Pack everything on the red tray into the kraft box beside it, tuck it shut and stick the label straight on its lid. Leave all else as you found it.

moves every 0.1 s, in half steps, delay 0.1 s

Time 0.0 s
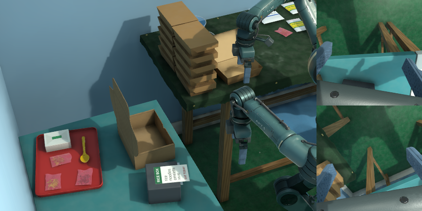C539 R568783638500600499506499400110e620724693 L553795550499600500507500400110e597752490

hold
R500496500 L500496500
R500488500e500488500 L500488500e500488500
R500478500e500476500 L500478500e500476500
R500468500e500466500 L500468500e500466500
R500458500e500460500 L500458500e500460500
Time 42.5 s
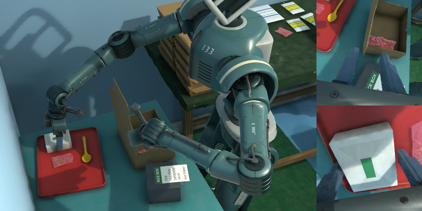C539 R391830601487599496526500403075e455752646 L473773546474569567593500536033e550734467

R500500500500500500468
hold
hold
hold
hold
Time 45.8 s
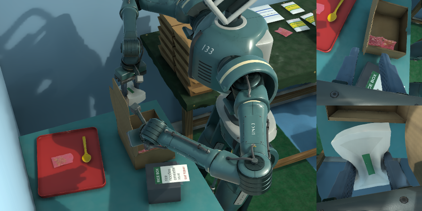C539 R465797623493599512414500450043e462735694 L473773546474569567593500536033e550734467

R536522413498532499500
R526518433498524499500
R516510453499516502500
R509504478499508502500
R503502493
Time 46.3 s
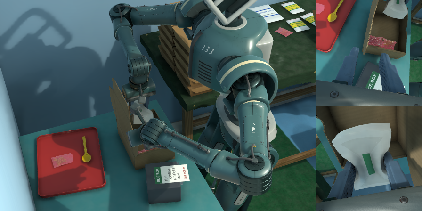C539 R470801610494599513406500465043e455741675 L473773546474569567593500536033e550734467

R500500500
hold
hold
hold
hold
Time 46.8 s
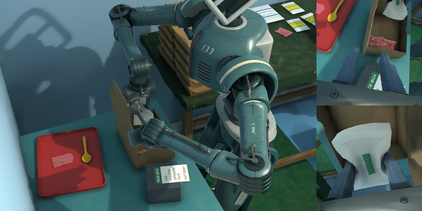C539 R470801610495599513407500465043e455741675 L473773547474569567593500536033e550734467

R501522496
R503548493
R504568491
R504578489
R504580491
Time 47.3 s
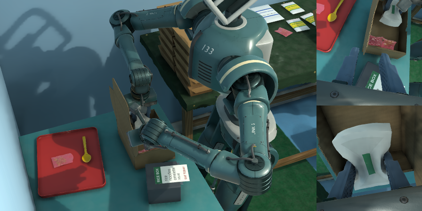C539 R471815608495599513406500465043e456748672 L473773547474569567593500536033e550734467

R503572493
R501558496
R502542501500498500540
R499522502500500500540
R499506502500500500539
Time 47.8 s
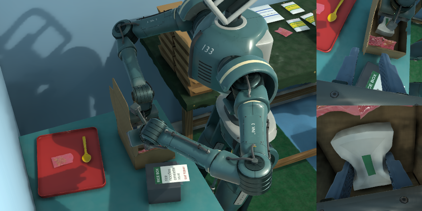C539 R471829607495599513406500465056e458755671 L473773547474569567593500536033e550734467

hold
hold
hold
hold
hold
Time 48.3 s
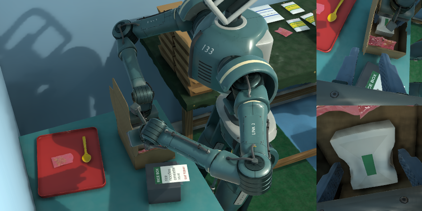C539 R471828607495599513407500464086e458755671 L473773547474569567593500536033e550734467

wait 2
R501474498
R499446502498502499500
R495430519496504499500
R490428543493506497500
R481436572489510496500
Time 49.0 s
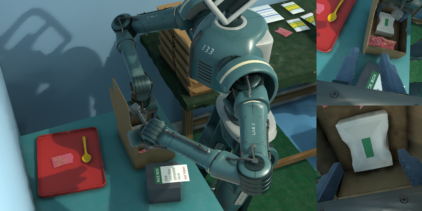C539 R470813613496600509405500468086e457748679 L473773546474569567593500536033e550734467

R475450593487512495500
R465458600484514496500
R454460596482514495500
R434468582482514495500
R418476563484514496500e552472554
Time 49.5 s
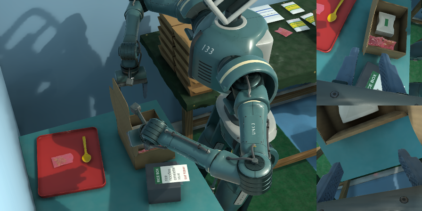C539 R458803636500600495402499479086e475737711 L473773547474569567593500536033e550734467

R417486537488512498500e523482524
R426494514490510498500e501494503
R445500502
R458502497496504500500
R452504486496506500500
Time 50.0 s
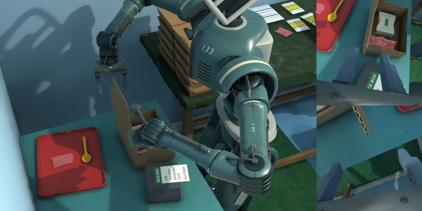C539 R440801640502599486401500487086e477736713 L473773547474569567593500536033e550734467

R435508473494508500495
R423514449489510500500
R417518427485512501494
R420522413485512501500
R426524403487512501495
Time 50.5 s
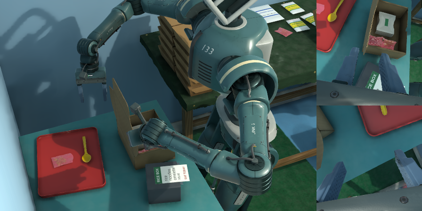C539 R421805625501597476400500496076e465740698 L473773547474569567593500536033e550734467

R433524397486512503500e455520412
R441522393486512503495
R445524393486512503500
R448524390487512501495
R453524394487510501500
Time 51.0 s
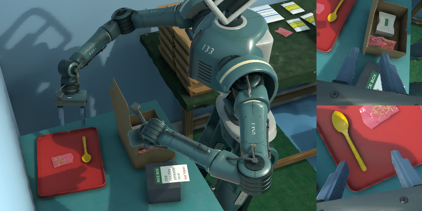C539 R405812596498593464400500507061e455747672 L473773547474569567593500536033e550734467

R459520402488510504500
R468516428490508503500
R478510451493506502500
R490504475
hold
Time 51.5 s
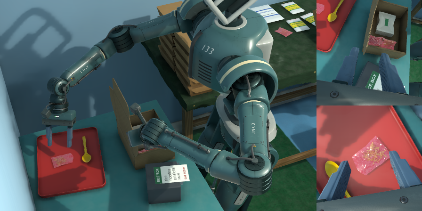C539 R398815579495590457401500513061e455751653 L473773546474569567593500536033e550734467

hold
hold
R500524500
R502550501
R504566500
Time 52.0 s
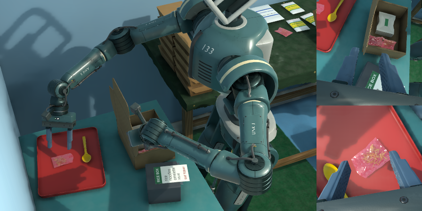C539 R398821579494590457401500513061e456753652 L473773547474569567593500536033e550734467

R503566497
R503556497
R501540496
R500520496
R501514498502500501497
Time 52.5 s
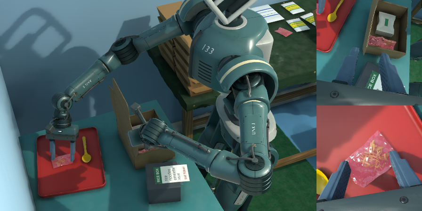C539 R399832578495590456401501513061e458759646 L473773547474569567593500536033e550734467

R500514500502500501496
R502514501502500501509
R500512500501500503500
hold
hold
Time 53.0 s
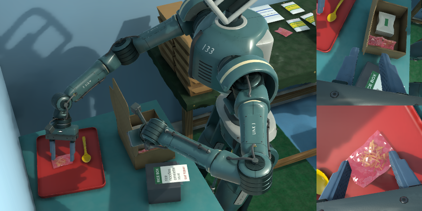C539 R399832578495590456401501513060e458759645 L473773547474569567593500536033e550734467

hold
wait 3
R502508501
R501504503
R499502502
R500502500502500501490
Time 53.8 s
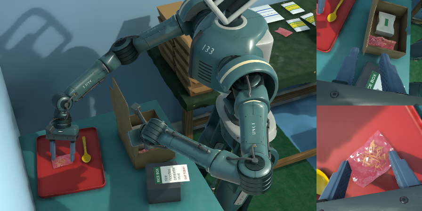C539 R399832578495590456401500513060e458759646 L473773547474569567593500536033e550734467

R500502500502500501490
R500502500500500500490
R499502502499500502490
R499502502499500502490
R499502502500500500490
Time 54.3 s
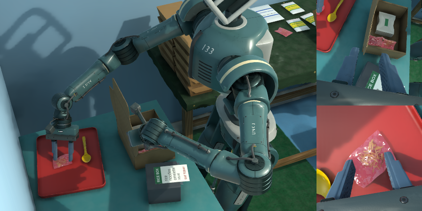C539 R399832578494590456401500513040e458759647 L473773547474569567593500536033e550734467

R500502500500500500490
R498502499502500501490
R498502499502500501490
R497502501500500500490
R500502500500500500490
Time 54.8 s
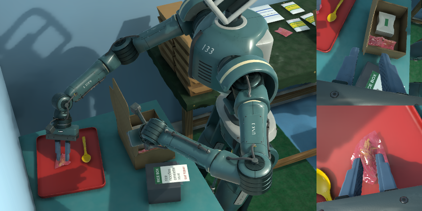C539 R399832578494590457401500513017e458759646 L473773546474569567593500536033e550734467

R500502500500500500494
hold
hold
R500498500
R502480507
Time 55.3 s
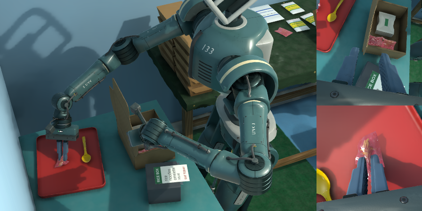C539 R399832578494590457401500513007e458758646 L473773547474569567593500536033e550734467

R504462519
R512454537
R522458554503500499500
R534468578504498500500
R544474596505496498500
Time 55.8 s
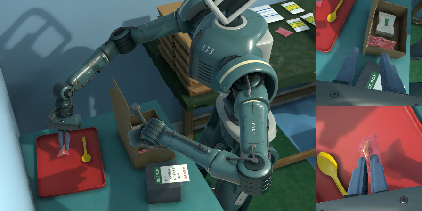C539 R402822588494591458401500513006e456753667 L473773547474569567593500536033e550734467

R546478608505496498500
R548476609503496497500
R552476608505496498500
R556474605505496498500
R562472599505496498500
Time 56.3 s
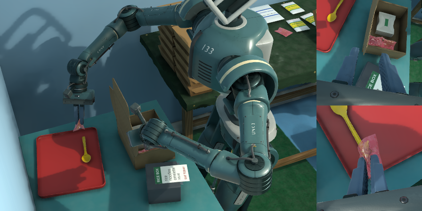C539 R417814620496593463400499509006e466747696 L473773547474569567593500536033e550734467

R569472593505496498500
R576472581505496498500
R577472566505498498500
R562478544
R548484525503498499500
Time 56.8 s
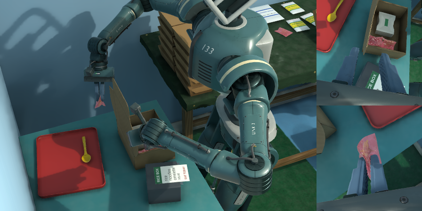C539 R435807639497594467400499507006e482739716 L473773547474569567593500536033e550734467

R538488513
R539490504503498499500
R561488487503498497500
R584488466505496498500e503492503
R588492440506496500500e477500482
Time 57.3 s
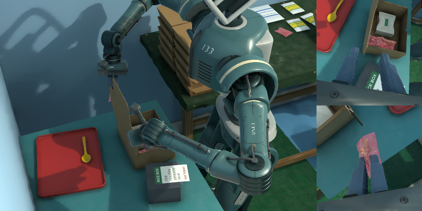C539 R451804638499595470400500505006e486737720 L473773547474569567593500536033e550734467

R581496420506496500500
R573502406507496498500
R564506401505496498500
R559508397504496500500
R556510395506496500500e423536384
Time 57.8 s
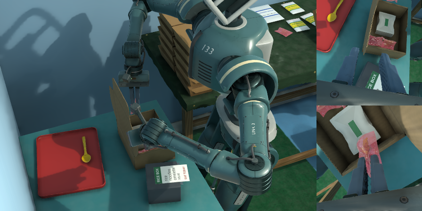C539 R469804616500597475400500501006e469745702 L473773547474569567593500536033e550734467

R550510399e436530378
R542510409504498500500
R531508431
R521506452502498501500
R511502476
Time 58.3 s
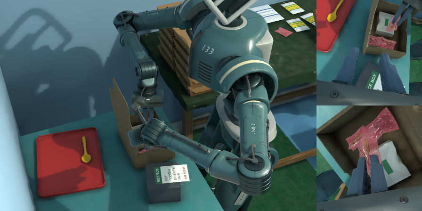C539 R480807592500598479400500499006e457751675 L473773546474569567593500536033e550734467

hold
hold
hold
R501518498
R501540496
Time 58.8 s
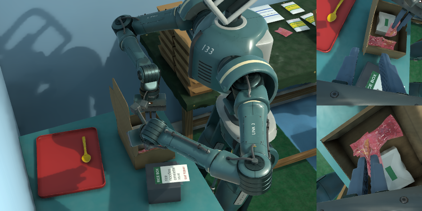C539 R481807591500598479400500499006e457752674 L473773547474569567593500536033e550734467

R502558494
R501566492
R502566494
R502558494
R501544496
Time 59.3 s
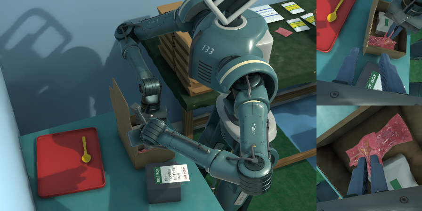C539 R481824589500598479400500499006e460761672 L473773547474569567593500536033e550734467

R499532497500500500523
R499518497
hold
hold
hold
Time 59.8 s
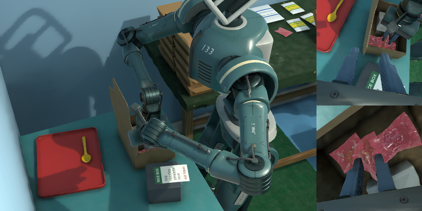C539 R481829589500598479400500499029e461763671 L473773547474569567593500536033e550734467

hold
hold
hold
hold
hold
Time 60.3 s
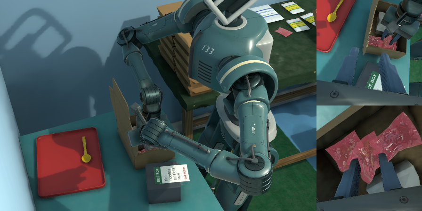C539 R481829589500598479400500499029e461763672 L473773547474569567593500536033e550734467

hold
hold
hold
hold
hold
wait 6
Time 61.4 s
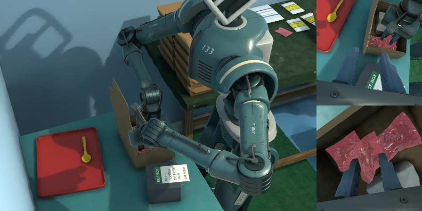C539 R481829589500598479400500499029e461763672 L473773547474569567593500536033e550734467

hold
R500474504e492482503
R498448510e487468510
R489434528
R483432549500498500500
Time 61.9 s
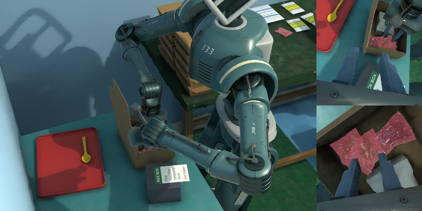C539 R481820592500598479400500499029e459757675 L473773546474569567593500536033e550734467

R470448576502496501500
R462468597503496499500
R458480608503496499500
R455482609503496499500
R449484605503496499500
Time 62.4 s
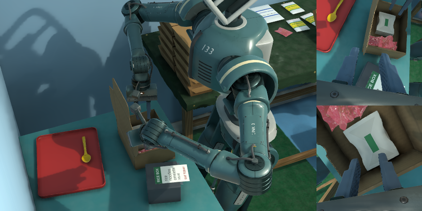C539 R469810620501598481400500495029e469745702 L473773547474569567593500536033e550734467

R439486601503496499500
R426490591502496501500
R415494576502496501500
R407500552502496501500e503486503
R409504529503496499500e482490486
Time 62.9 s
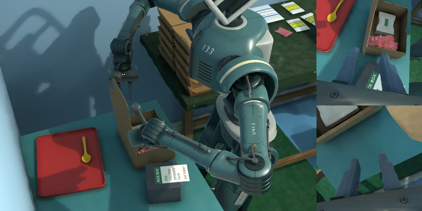C539 R450808639501598482400500492029e480738715 L473773547474569567593500536033e550734467

R429506511502496501500
R451504500
R459504495502498501500
R456506487
R438512467502498501500
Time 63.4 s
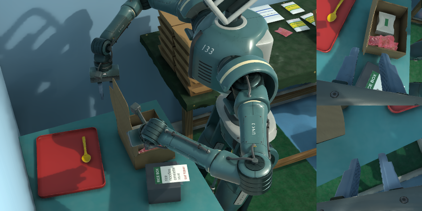C539 R433810638502599483401501489029e474738709 L473773547474569567593500536033e550734467

R423518444504496501503
R429518419
R447518400501496503500
R465516390501496503500
R478516384503496503500
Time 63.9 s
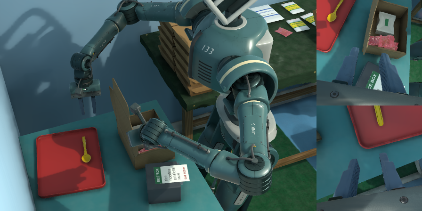C539 R418814613503599485401500485032e459744685 L473773547474569567593500536033e550734467

R490514389503496503500
R496512400502496501500
R499510425
R501506449499498502500
R501502475
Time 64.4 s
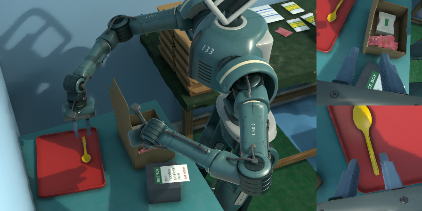C539 R418817593502599487402500483032e454747664 L473773546474569567593500536033e550734467

R501500492
hold
hold
R499520504500498500500
R499540508500496500500
R501554509500496500500
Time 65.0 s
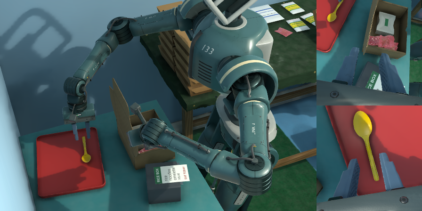C539 R418820593502599486402500481032e454749663 L473773546474569567593500536033e550734467

R500554506500496500500
R500548504
R500534500
R500518500
hold
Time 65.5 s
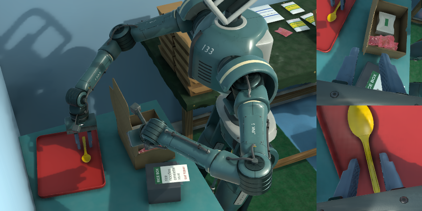C539 R418832594503599487402500479032e456754660 L473773547474569567593500536033e550734467

R500500500
R500500500500500500475
hold
hold
hold
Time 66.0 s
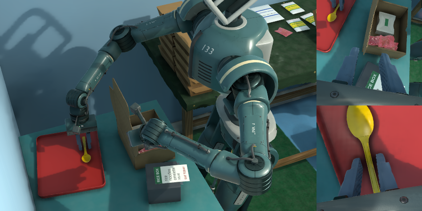C539 R418832594503599486402500480014e456754660 L473773547474569567593500536033e550734467

hold
hold
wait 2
R500476504
R501454513e492470525
R503452536
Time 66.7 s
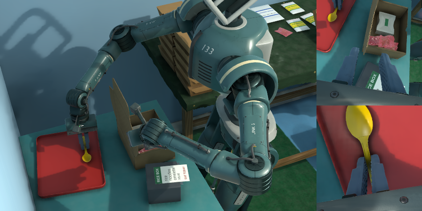C539 R418829594503599486402500479008e455751663 L473773546474569567593500536033e550734467

R508464561500498500500
R512476590501496498500
R517484612501496498500
R520486619502496501500
R525484617502496501500
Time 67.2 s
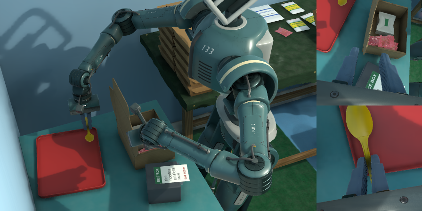C539 R421820620502599487403499477008e460745687 L473773547474569567593500536033e550734467

R536482613503496499500
R547476606501496498500
R560470590501496498500
R568468569503496499500
R561472543
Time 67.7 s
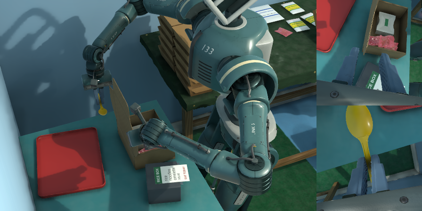C539 R434813646502599489404499473008e476739711 L473773547474569567593500536033e550734467

R548480521501498498500
R539484509
R540484503501498498500
R560480483
R581478458502496501500e501490503
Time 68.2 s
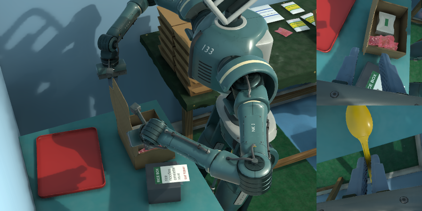C539 R448808648503599489404500471008e483737717 L473773547474569567593500536033e550734467

R581484430502494501500
R570492407502494501500
R556500393
R547504390501496498500
R538508392500494500500
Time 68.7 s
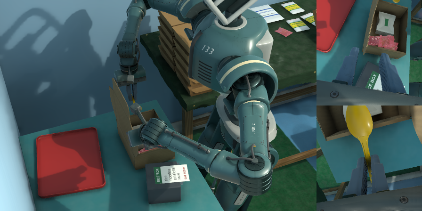C539 R465806627503600491405500467008e469740703 L473773547474569567593500536033e550734467

R529510402e440518400
R521508424500498500500e458512419
R513504449
R508502475
hold
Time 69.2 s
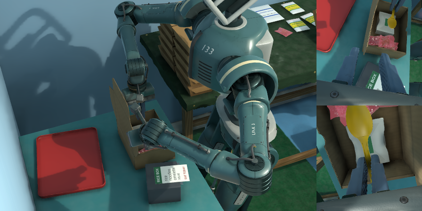C539 R471808606503600492406500465008e459744684 L473773546474569567593500536033e550734467

hold
hold
R497500501 L497500501
R496500500 L496500500 B498500501
R493500502 L493500502500502500500 B497500502
